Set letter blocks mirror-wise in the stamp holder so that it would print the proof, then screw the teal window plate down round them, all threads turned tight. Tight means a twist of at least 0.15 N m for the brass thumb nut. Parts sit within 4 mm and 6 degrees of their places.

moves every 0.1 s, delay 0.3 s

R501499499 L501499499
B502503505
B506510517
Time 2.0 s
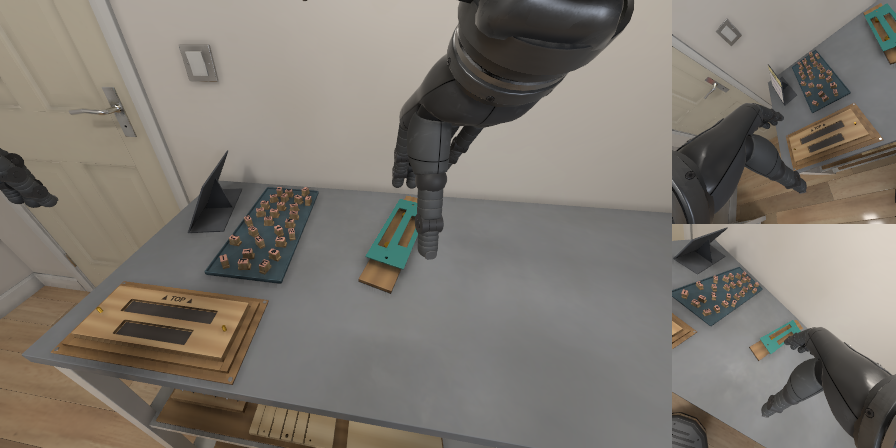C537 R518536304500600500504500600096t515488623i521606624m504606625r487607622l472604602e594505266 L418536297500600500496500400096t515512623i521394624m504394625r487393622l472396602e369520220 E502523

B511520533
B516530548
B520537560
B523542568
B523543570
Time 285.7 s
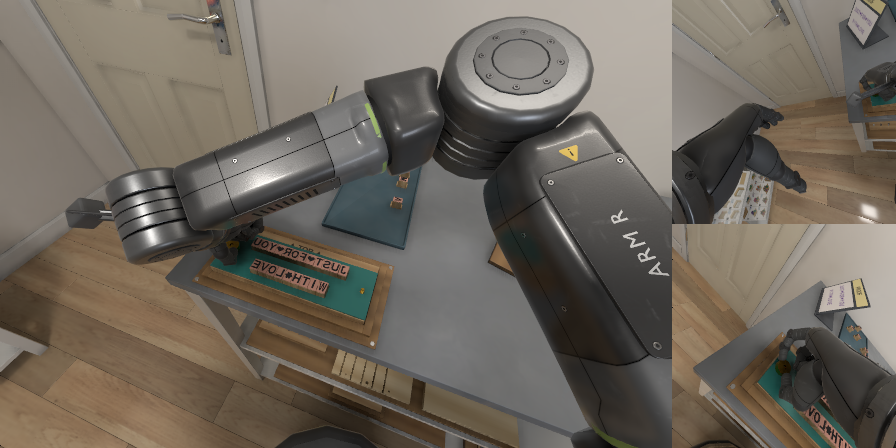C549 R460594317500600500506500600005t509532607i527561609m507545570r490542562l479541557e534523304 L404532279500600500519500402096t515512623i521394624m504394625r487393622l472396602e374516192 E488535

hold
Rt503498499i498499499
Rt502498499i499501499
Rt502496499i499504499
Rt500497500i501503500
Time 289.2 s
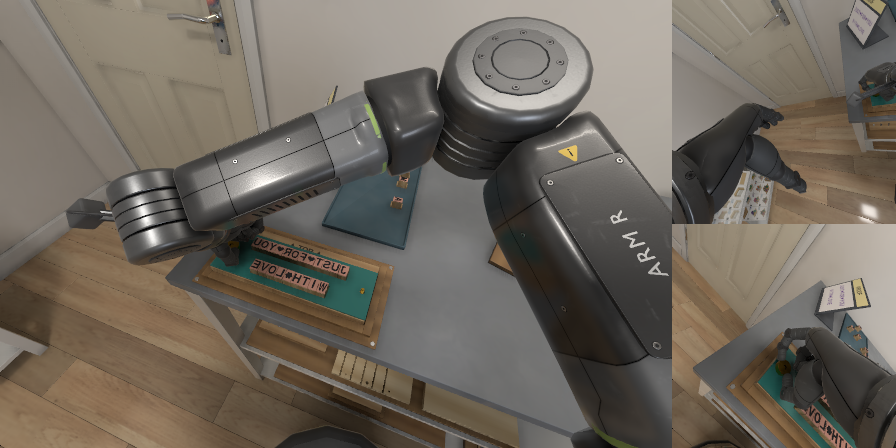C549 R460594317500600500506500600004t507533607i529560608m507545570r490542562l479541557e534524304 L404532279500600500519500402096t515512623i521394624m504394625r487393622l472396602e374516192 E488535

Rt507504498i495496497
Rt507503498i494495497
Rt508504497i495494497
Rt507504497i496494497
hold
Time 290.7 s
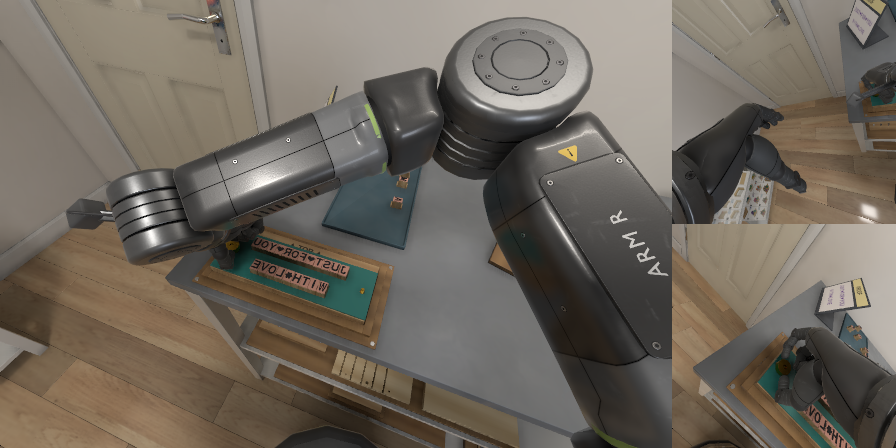C549 R460594317500600500506500600013t510527606i526566608m507545570r490542562l479541557e534524304 L404532279500600500519500402096t515512623i521394624m504394625r487393622l472396602e374516192 E488535

Rt505508498i495493498
Rt505505499
Rt506504499
Rt507504499i496496498
Rt507503498i495496497
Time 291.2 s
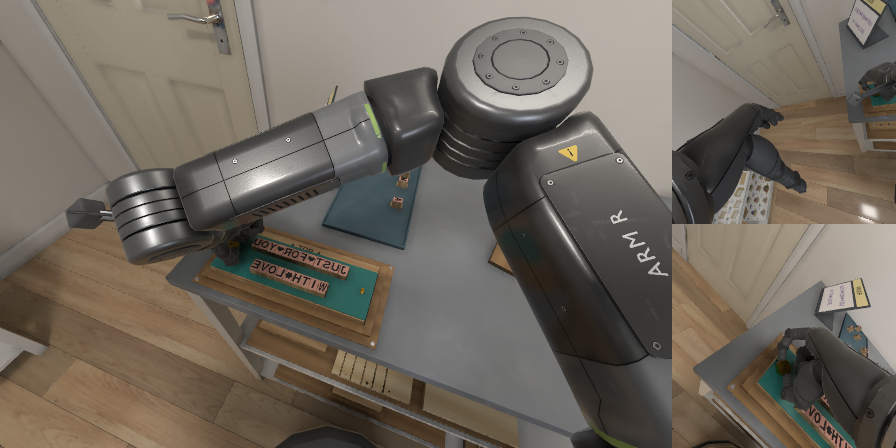C549 R460594317500600500506500600004t507533607i528560608m507545570r490542562l479541557e534524304 L404532279500600500519500402096t515512623i521394624m504394625r487393622l472396602e374516192 E488535

Rt508503497i494496497
Rt507503497i494495497
Rt507504497i495494497
R501500500t506504497
Ri498493497
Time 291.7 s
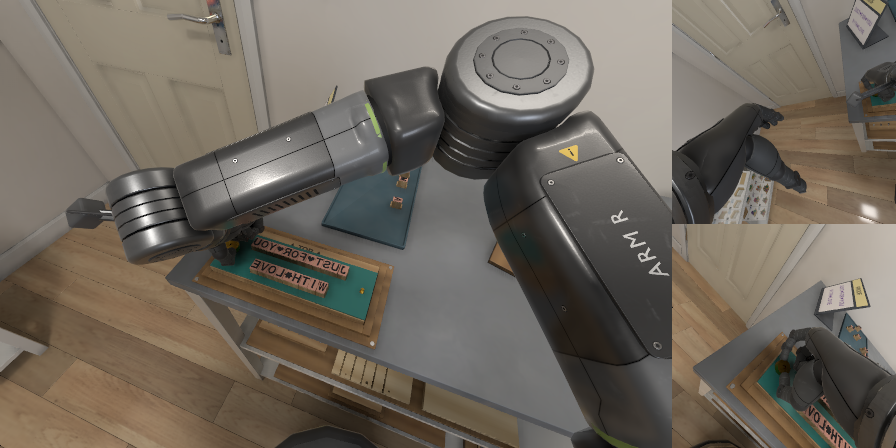C549 R460594317500600500506500600007t513532607i523563609m507545570r490542562l479541557e534523304 L404532279500600500519500402096t515512623i521394624m504394625r487393622l472396602e374516192 E488535

Rt503498499i499501499
Rt502496500i499504500
Rt500497500i500504500
Rt495498500i504502500
Rt490500500i509499500
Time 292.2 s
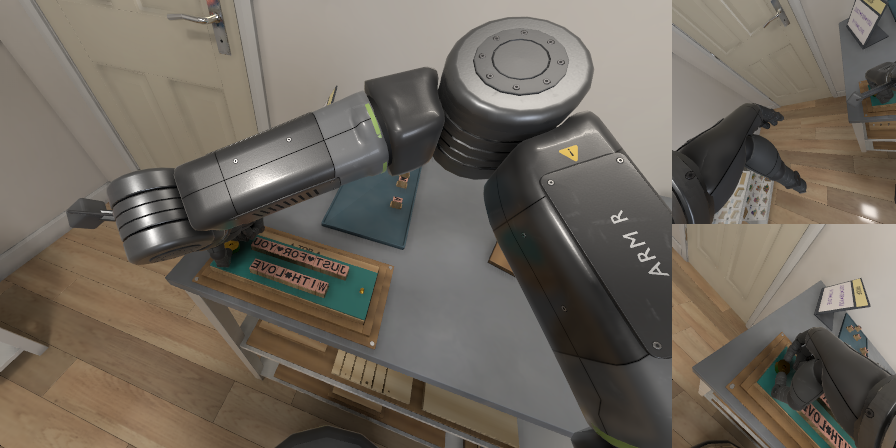C549 R460594317500600500506500600010t519529607i518565608m507545570r490542562l479541557e534524304 L404532279500600500519500402096t515512623i521394624m504394625r487393622l472396602e374516192 E488535

Rt488502500i512497500
Rt491503500i509495500
Rt496505499i503494499
Rt502507499i498493498
Rt505508499i495492498
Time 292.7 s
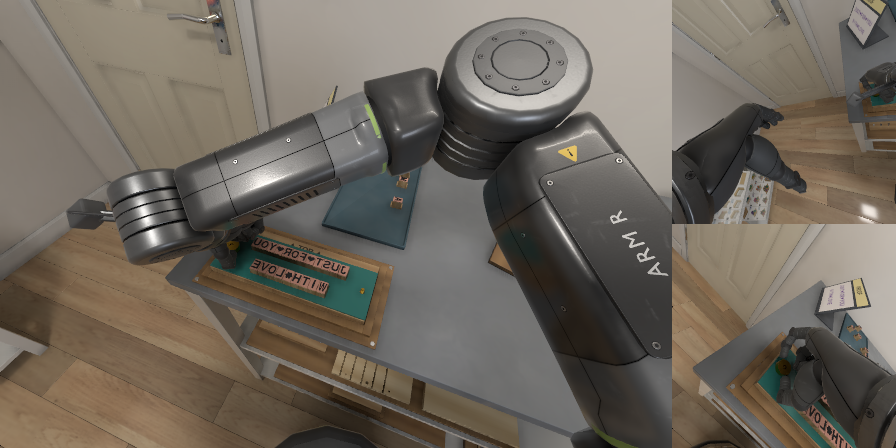C549 R460594317500600500506500600012t508528607i528566608m507545570r490542562l479541557e534524304 L404532279500600500519500402096t515512623i521394624m504394625r487393622l472396602e374516192 E488535

Rt505505499
Rt505504499
Rt506504498i496496497
Rt507504498i495496497
Rt507503498i494496497
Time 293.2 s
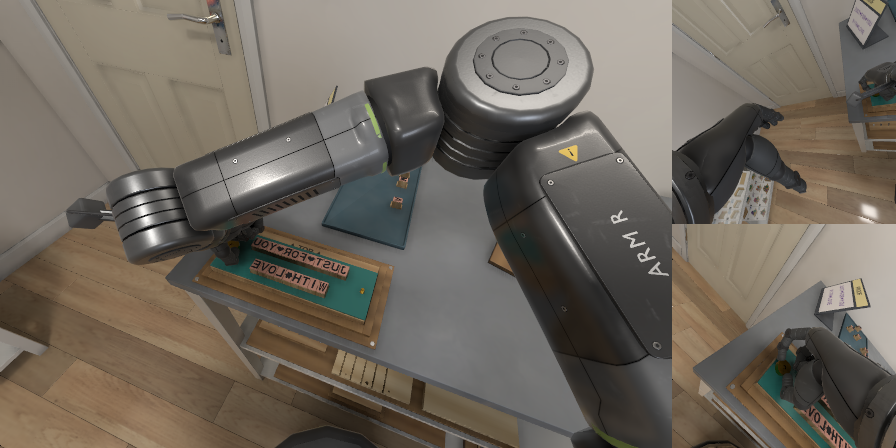C549 R460594317500600500506500600004t508533607i528560608m507545570r490542562l479541557e534523304 L404532279500600500519500402096t515512623i521394624m504394625r487393622l472396602e374516192 E488535

Rt508503497i494495497
Rt508503497i495494497
Rt507504497i496494497
hold
Rt503498499i498499499
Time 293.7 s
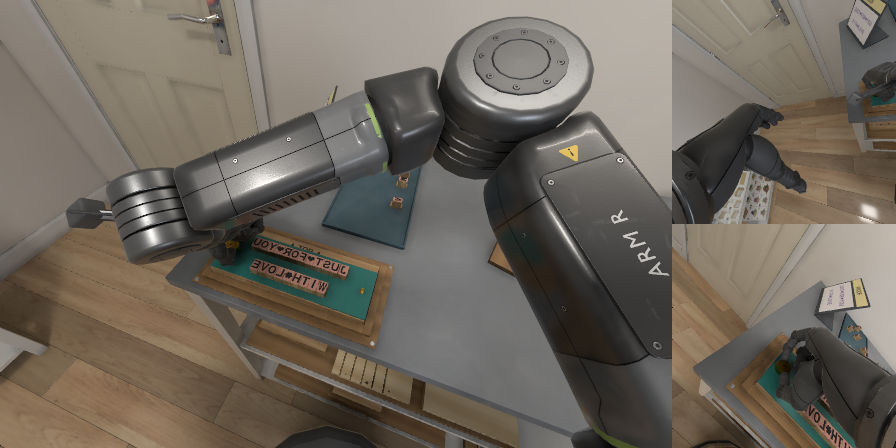C549 R460594317500600500506500600007t514532607i522564609m507545570r490542562l479541557e534523304 L404532279500600500519500402096t515512623i521394624m504394625r487393622l472396602e374516192 E488535

Rt502497499i499503499
Rt501496500i499504500
Rt498498500i503503500
Rt493500500i508500500
Rt488502500i511497500
